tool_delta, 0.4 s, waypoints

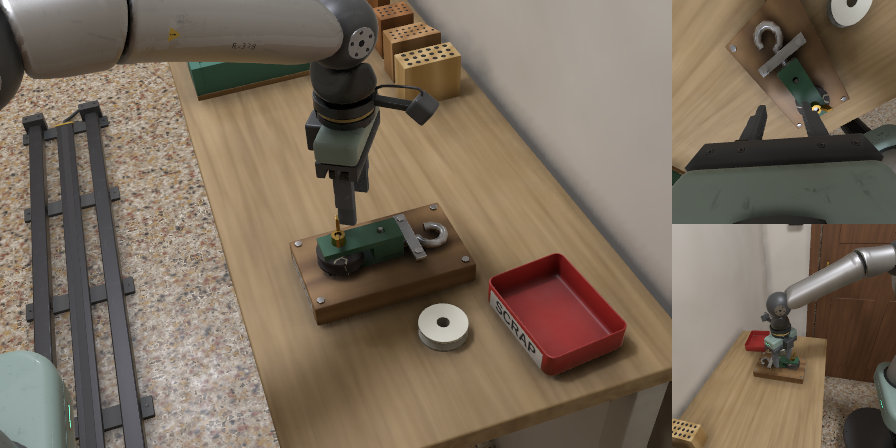R -29 618 712, 0 100 0, -26 0 -96, 50. Camera 1552, -5 68 73, 100 8 0

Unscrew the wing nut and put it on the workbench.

R476522500500501519501
